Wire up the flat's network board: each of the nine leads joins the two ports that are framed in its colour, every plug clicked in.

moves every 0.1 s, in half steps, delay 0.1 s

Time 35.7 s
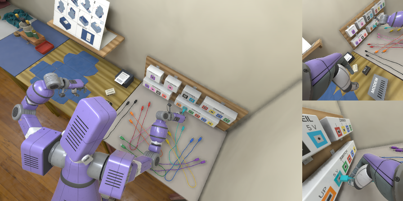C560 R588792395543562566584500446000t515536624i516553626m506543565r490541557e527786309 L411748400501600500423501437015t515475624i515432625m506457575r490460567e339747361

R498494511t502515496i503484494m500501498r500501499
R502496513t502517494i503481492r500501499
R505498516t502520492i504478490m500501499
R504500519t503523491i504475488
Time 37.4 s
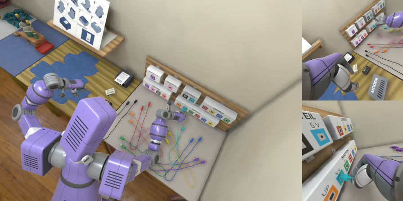C560 R589793397543562565584500445000t511542622i517548624m506545562r490543556e527785311 L411748400501600500423501437015t515475624i515432625m506457575r490460567e339747361

hold
Ri505475486
hold
hold
R500496510
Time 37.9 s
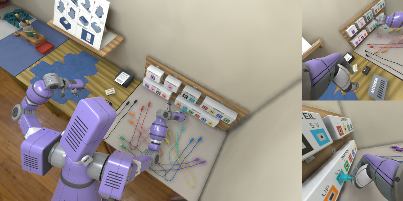C560 R589793397543562565584500445000t510542622i517548624m506545562r490543556e527785311 L411748400501600500423501437015t515475624i515432625m506457575r490460567e339746361

R498496504i505476487
R500496503t506514494i503485492m500500503r500499502
Rt505497500i500505499m500499506r500498506
R498496504t505485502i498519501m500499511r500499507
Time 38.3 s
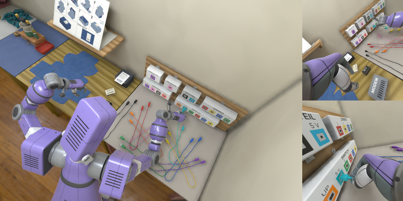C560 R588793397543562566584500446000t511541622i517549624m506544565r490541558e527786310 L411748400501600500423501436015t515475624i515432625m506457575r490460567e339747361

Rt505483502i498520501m500498506r500500507
R501498502i498519501m500499504r500499505
Rt500495500i499508500m500500502
Ri500501500
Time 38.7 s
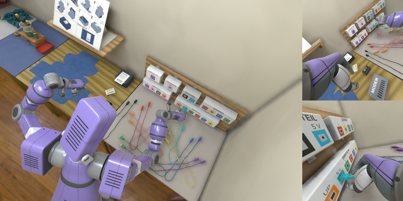C560 R588792398543562566584500446016t516525624i515570625m506543573r490540565e527786311 L411748400501600500423501436015t515475624i515432625m506457575r490460567e339746361

Ri500498500m500501501
hold
R499498498i500498500
R494488485
R486478465e510508470
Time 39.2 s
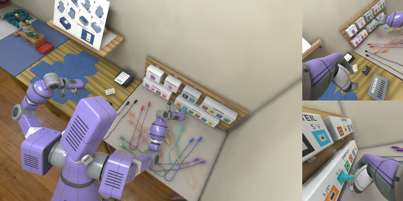C560 R588791396543562566584500446016t515525624i515569625m506543574r490540566e527786310 L411748400501600500423500437015t515475624i515432625m506457575r490460567e339747361

R484472439498502501500e514510452
R488468417497504502500e514512439
R494476405495506504500e512512433
R503486400494506505500
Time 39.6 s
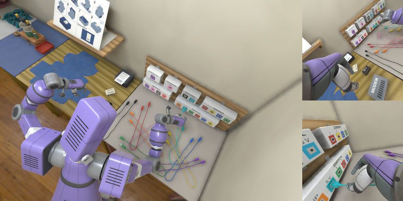C560 R585786383543563565583500444016t515525624i515568625m506543574r490540566e529788302 L411748400501600500423501437015t515475624i515432625m506457575r490460567e339746361

R511496402492508506500
R519506398492508506500
R523516400492508506500e507502422
R528522404492508506500
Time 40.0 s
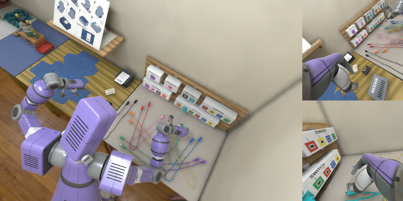C560 R589787360544568559580500440016t515525624i515568625m506543574r490540566e531790283 L411748400501600500423501437015t515475624i515432625m506457575r490460567e339746361

R533530410492508506500
R534540419492508506500
R534550435492508506500
R529552456494508505500e493500470
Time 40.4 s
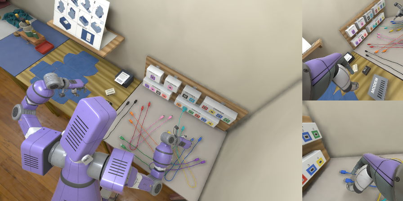C560 R595795343544573553577500436016t515525624i515568625m506543574r490540566e530790270 L411748400501600500423501437015t515475624i515432625m506457575r490460567e339746361

R525550476495506504500
R520540493
R508522501
R501508502
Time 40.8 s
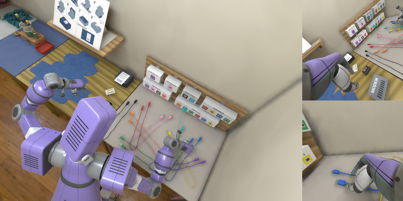C560 R599803340544575550575500434016t515525624i515568625m506543574r490540566e528791268 L411748400501600500423501437015t515475624i515432625m506457575r490460567e339746361

hold
hold
hold
R508504511497500502500
R520508523495500504500
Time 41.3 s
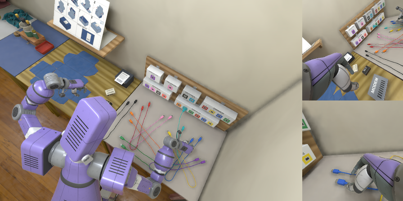C560 R600803341543575549575500434016t515525624i515568625m506543574r490540566e529791269 L411748400501600500423501437015t515475624i515432625m506457575r490460567e339746361

R526516531494500505500
R524526532494498505500
R519528526495500504500
R513526518
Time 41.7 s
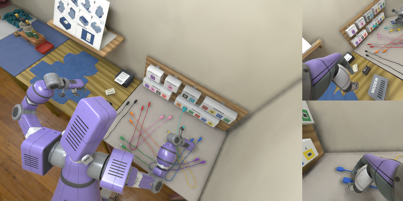C560 R605808347541579546575500434016t515525624i515568625m506543574r490540566e532789277 L411748400501600500423501437015t515475624i515432625m506457575r490460567e339746361

R507518510
R505514506
hold
hold
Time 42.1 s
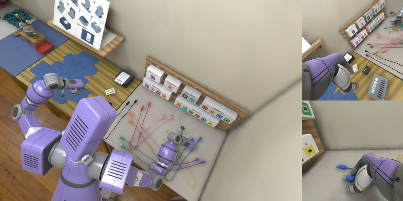C560 R606811349541579546575500434016t516525624i515568625m506543574r490540566e531790279 L411748400501600500423501437015t515475624i515432625m506457575r490460567e339746361

Rt499503500i500496500
Rt500509498i501491498m500500497r500501498
Rt501515497i502485496r500500497
Rt500514496i501487496m500500497r500500497
Rt500507498i501493498m500500497r500500497
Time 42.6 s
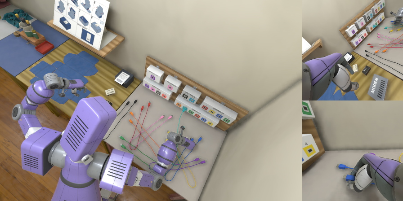C560 R606811349541579546575500434005t517532623i516560624m506543571r490541564e531790279 L411748400501600500423501437015t515475624i515432625m506457575r490460567e339746361

Rt499502500i500498500m500500497r500500497
Rt499500500i500499500m500500497r500500497
Rm500500497r500501497
Rt499504499i500496499m500500497r500501497
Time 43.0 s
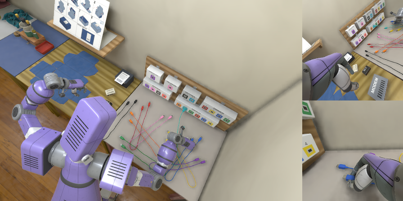C560 R606811349541579546575500434005t516533623i516561624m506544568r490540560e531790279 L411748400501600500423501437015t515475624i515432625m506457575r490460567e339746361

Rt499506499i501494499m500500497
R500502500t499507498i501493498r500501498
Rt499509498i501492498m500501498
Rt500510497i502490497r500501499
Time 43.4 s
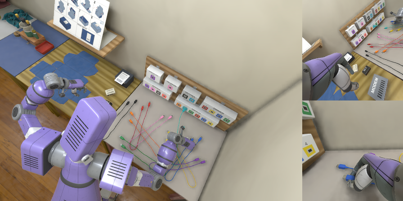C560 R606811349541579546575500434004t516533623i516560624m507544564r490542557e531790279 L411748400501600500423501437015t515475624i515432625m506457575r490460567e339746361

R500498500t500511497m500501499r500501499e506494495
R500490500t500512497i502488496e509494496
R502474499t500510498i501490497
R502460499t500505499i500495499
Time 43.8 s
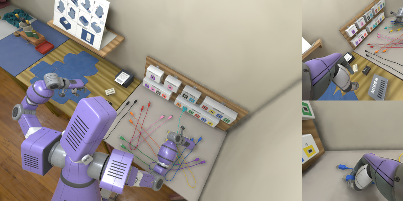C560 R606809349541579546575500434004t516534624i516560624m507545563r490543556e533789278 L411748400501600500423500437015t515475624i515432625m506457575r490460567e339747361

R501450502t500503499i500496499
R501454502m500500501r500500501
R501470502t500505499i500494499
R500488500
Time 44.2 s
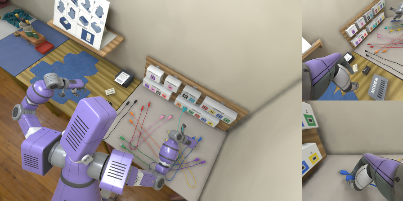C560 R606800349541579546575500434005t515533624i516560625m507545563r490543556e535787279 L411748400501600500423501437015t515475624i515432625m506457575r490460567e339747361

hold
Rt501506499i501493498
R500498500500498500500t501508498i501491497
R504484505t501511497i502488496
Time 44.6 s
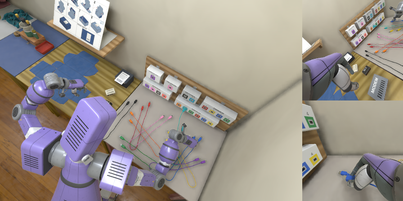C560 R606800349541579546575500434004t515533624i516560625m507545564r490543557e535787279 L411748400501600500423501437015t515475624i515432625m506457575r490460567e339747361

R509470516500496500500t501512496
R522460536497492500500m500500499
R535462556496490501500i502488496r500500499e533464550
R543468570497490500500e532460563
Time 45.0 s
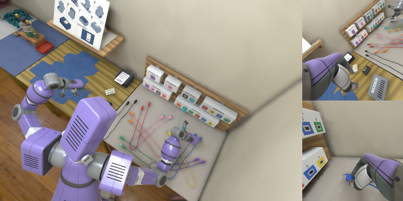C560 R610793356538580547578499438004t515534624i516560625m507545563r490543556e540782286 L411748400501600500423501437015t515475624i515432625m506457575r490460567e339746361

R542478573497492500500t501513496i502487495e523462568
R539488566499492498500t502515495i503484494
R538494561499494498500t502518494i503482493
R529502548t503521493i504480492
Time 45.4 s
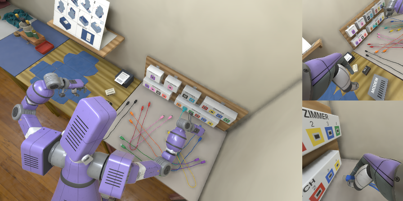C560 R618790369536580547581497442003t516534624i516559625m507545563r490543556e543775299 L411748400501600500423501437015t515475624i515432625m506457575r490460567e339746361

R519504536500498500500t503523491i504477490
R510504517t502521492i503479491
Rt502513496i499486495
Rt502510497i499488496
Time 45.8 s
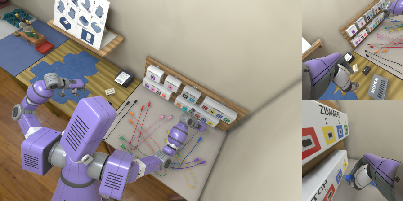C560 R621790374536580547582497443003t515534624i516559625m507545563r490543556e543773305 L411748400501600500423501437015t515475624i515432625m506457575r490460567e339746361

R498500501
hold
hold
hold
R504500505499496496500
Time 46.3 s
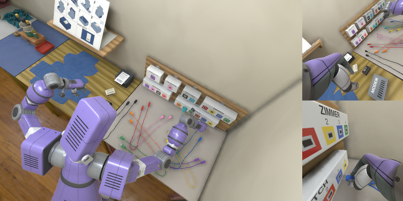C560 R621790374536580547582497443003t516534624i516560625m507545563r490543556e543773305 L411748400501600500423501437015t515475624i515432625m506457575r490460567e339746361

R508500511498494494500
R508500511
R504500509
R503500508
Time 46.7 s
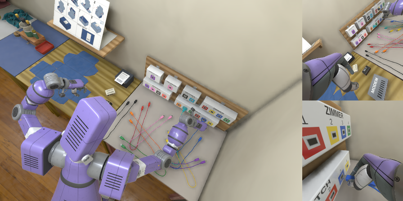C560 R622790376537580548583495445003t516534624i516560625m507545563r490543556e543772306 L411748400501600500423500437015t515475624i515432625m506457575r490460567e339746361

R505500506
R505500506
R505500506
hold
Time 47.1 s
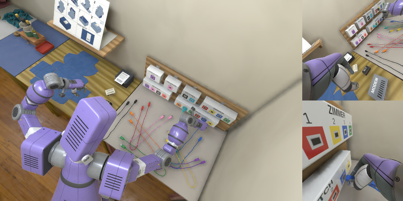C560 R623790377537580548583495445003t516534624i516560625m507545563r490543556e543771307 L411748400501600500423501437015t515475624i515432625m506457575r490460567e339746361

Rt501513496i502487495
Rt502515495i503484494
Rt502518494i503481493
R500500503t503520492i504479491
Rt503523491i504477490
Rt504525489i505475488
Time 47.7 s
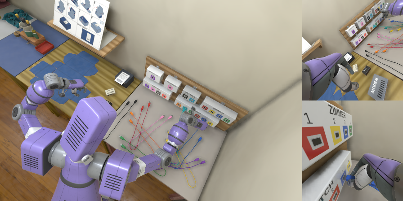C560 R623790378537580548583495445003t516534624i516559625m507545563r490543556e543771308 L411748400501600500423501437015t515475624i515432625m506457575r490460567e339746361

Rt503524490i503474488
Rt503527488i503471485
R500500507t504530486i506470484
R502500509t504531486i506469484
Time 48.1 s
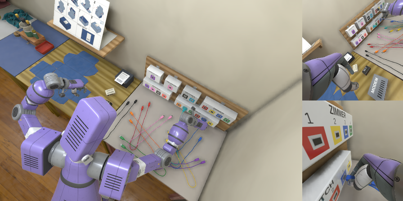C560 R623790378537580548583495445002t516535624i516559625m507545563r490543556e543771308 L411748400501600500423501437015t515475624i515432625m506457575r490460567e339746361

R502500513
R502500513
R502500513
R504500515
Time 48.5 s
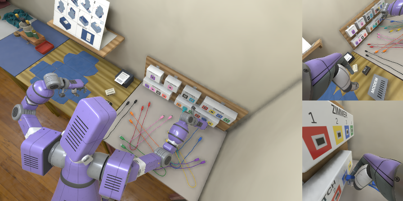C560 R624790379537580547583495444002t516535624i516559625m507545563r490543556e543770310 L411748400501600500423501437015t515475624i515432625m506457575r490460567e339746361

hold
R502500513
hold
hold
hold
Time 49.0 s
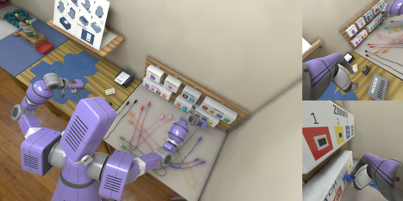C560 R624790379537580547583495444002t515535624i516560625m507545563r490543556e543770310 L411748400501600500423501437015t515475624i515432625m506457575r490460567e339746361

R499500506t503516495i503483494
R496500501t501500500i500499500
Rt500499500i500501500
R498502501502498499500t499498500
R498504494509498496500t499498500i500500499
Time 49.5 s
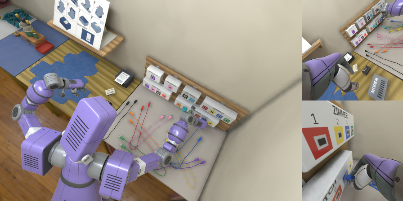C560 R624790379537580548583495445004t515534624i515563626m507545563r490543556e543770309 L411748400501600500423501436015t515475624i515432625m506457575r490460567e339746361

R494506485518498494500t500497500i500500499
R493508480521498492500t500496500i500502499
R493508480523498490500
R493510480523500490500t500497500i500501500m500500502r500499502e493528448
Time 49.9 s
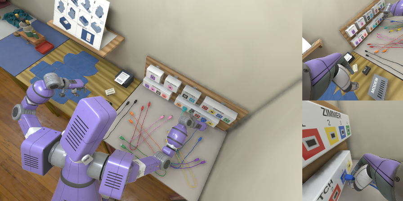C560 R623791377540572557584497445009t515531624i515564625m507545563r490543556e542777300 L411748400501600500423501437015t515475624i515432625m506457575r490460567e339746361

R493508480523500490500m500499506r500498506e491526452
R496504488515498494500r500498508
Rr500498506
Ri500500501m500498504r500499504
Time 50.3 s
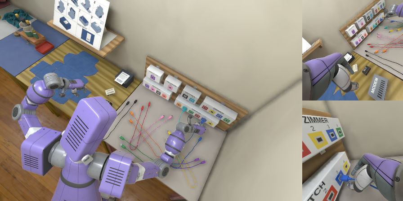C560 R621792374543561567584500446011t515529624i515565625m507544568r490541562e540780294 L411748400501600500423501437015t515475624i515432625m506457575r490460567e339746361

Rm500499504
Rr500500502
Rm500500502
Rm499501502
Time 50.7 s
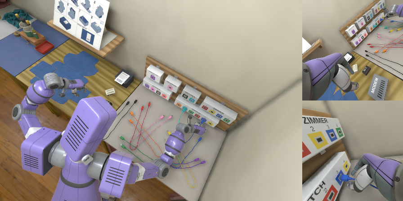C560 R621792374543561566584500446011t515529624i515566626m506543573r490540566e540780294 L411748400501600500423501437015t515475624i515432625m506457575r490460567e339746361

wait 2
Rm500501501
R500498503t500501501i500495500
Rt500503501i500493500
Rt500504500i500492499
R498500501t500506500i501492500
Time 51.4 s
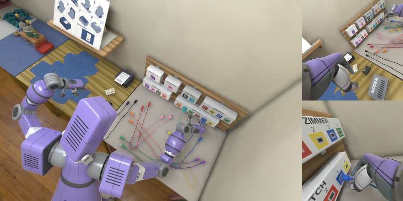C560 R621791375543561566584500446007t515530625i515560626m506544574r490540566e540780294 L411748400501600500423501437015t515475624i515432625m506457575r490460567e339746361

Rt500505500i501494500
Rt500505500i501493499
Rt500505500i501495499
Rt500505498i501492497
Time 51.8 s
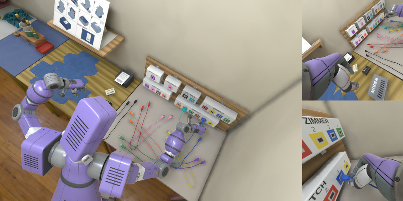C560 R621791374543561566584500446000t515535625i516555626m506544574r490540566e540780294 L411748400501600500423501437015t515475624i515432625m506457575r490460567e339746361

Rt502515494i503482493m500500497r500501498
Rt503526489i506471487r500500497
Rm500500497r500500497
Rt502522491i504476489m500500497r500500497
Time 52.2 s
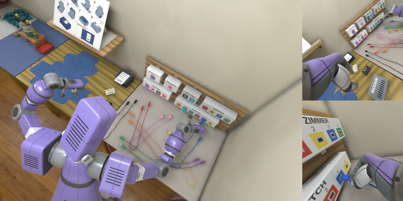C560 R621791374543561566584500446000t515537624i516553626m506544572r490541564e540780294 L411748400501600500423500437015t515475624i515432625m506457575r490460567e339747361

Rt503525490i505473487m500500497r500500497
R501500502t503527488i506471485m500500497r500500497
R501500502500500500500t503529487i505469484m500500497r500500497
Rm500500497r500501497
R501498502m500500497r500501497
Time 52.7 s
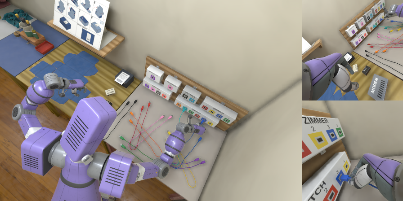C560 R621792374543562566584500446000t515537624i517552626m506544566r490541559e540780294 L411748400501600500423501437015t515475624i515432625m506457575r490460567e339746361

R504498505
R504498509i506470484m500501498r500501499
R505498514
R505498516
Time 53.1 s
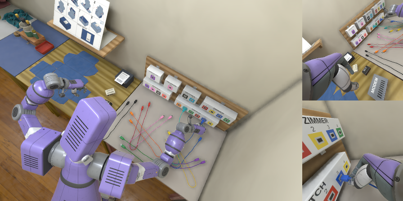C560 R622792375543562566584500445000t513541623i517549625m506545564r490542557e540780295 L411748400501600500423501437015t515475624i515432625m506457575r490460567e339747361

R504492519m500500499r500501499
R504492522
Ri505474486
R506492521
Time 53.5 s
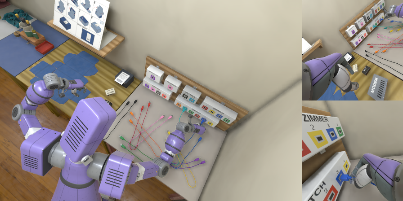C560 R622792375543563565583500445000t512541623i517549625m506545563r490543556e540780296 L411748400501600500423501437015t515475624i515432625m506457575r490460567e339746361

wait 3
R507494520
R506498518
R506498518
hold
hold
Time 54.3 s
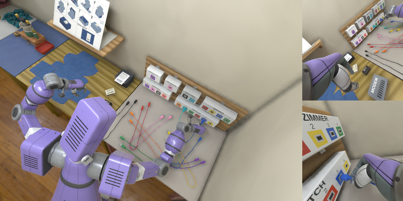C560 R622792375543562565583500445000t511542623i517549625m506545563r490543556e540780296 L411748400501600500423501437015t515475624i515432625m506457575r490460567e339746361

hold
hold
hold
R504496519
R507496522
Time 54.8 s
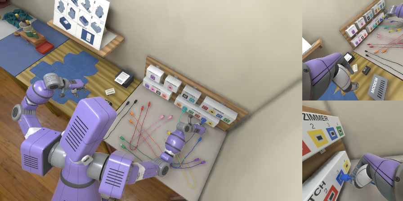C560 R623793375543562565583500445000t511542623i517549625m506545563r490543556e540780296 L411748400501600500423501437015t515475624i515432625m506457575r490460567e339746361

hold
hold
Rt507523490
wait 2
R501494512
R499494506t507522490
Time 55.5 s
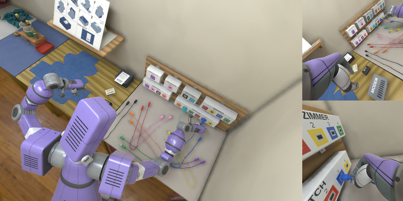C560 R623793375543562565584500445000t511543622i517550625m506545563r490543556e540780297 L411748400501600500423501437015t515475624i515432625m506457575r490460567e339746361

R498494504t506513494i503483492m500500502r500499502
R499494506t505496500i500503499m500499507r500499505
Rt504484502i498517500m500499507r500498509
Rt503483502i497519500m500500506r500498508
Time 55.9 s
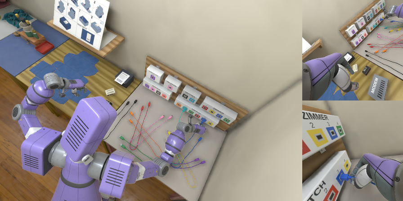C560 R622793376543562566584500446000t514537623i517554624m506544569r490541561e540780296 L411748400501600500423501436015t515475624i515432625m506457575r490460567e339746361

Ri498519500m500500505r500499505
hold
Rt500499500i500502500
Ri500497501m500500501
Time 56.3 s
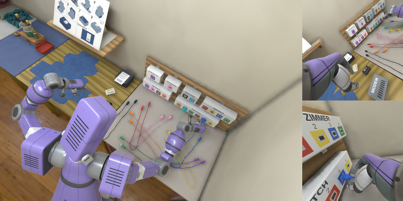C560 R623792376543561566584500446018t515525624i515572624m506544574r490540566e540780296 L411748400501600500423500436015t515475624i515432625m506457575r490460567e339747361

hold
R499496498
R492480489
R483462478
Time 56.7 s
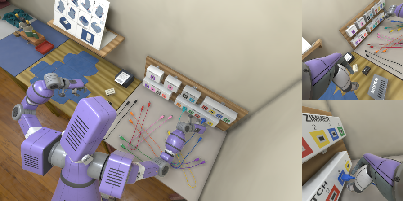C560 R622792376543562566584500446016t515525624i515569625m506544574r490540566e540780296 L411748400501600500423500437015t515475624i515432625m506457575r490460567e339747361

R470438463500498500500e510498457
R460426453498494501500e515494444
R454426449497482502500
R452440453494470505500
